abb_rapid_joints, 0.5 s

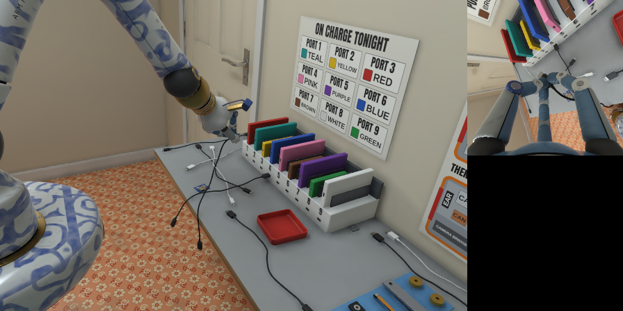R joints -34 29 -20 121 -43 -19 -137, 592 182 982, 64 29 -71, -66 -28 -70, 5, tips 0 -2 143, 13 5 146, -14 5 145. Torso joints 576. Base. Camera 198 -558 1367, 42 77 -47, 89 -46 4
MoveAbsJ [-33.7,28.9,-20.1,121.1,-43.1,-18.6,-136.8], vmax, fine, tool0;
g_MoveTo 4.9;
Set_thumb [0.0,-2.0,143.2];
Set_index [13.5,5.2,145.7];
Set_middle [-14.0,5.1,145.4];
Set_torso [576.0];
Set_base [0.0,0.0,0.0];

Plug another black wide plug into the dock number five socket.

MoveAbsJ [-31.1,43.4,-19.5,98.2,-34.9,-5.1,-128.9], vmax, fine, tool0;
g_MoveTo 0.0;
Set_thumb [0.0,-2.1,142.7];
Set_index [5.3,3.5,141.8];
Set_middle [-5.4,3.4,141.6];
Set_base [0.0,-0.2,0.0];
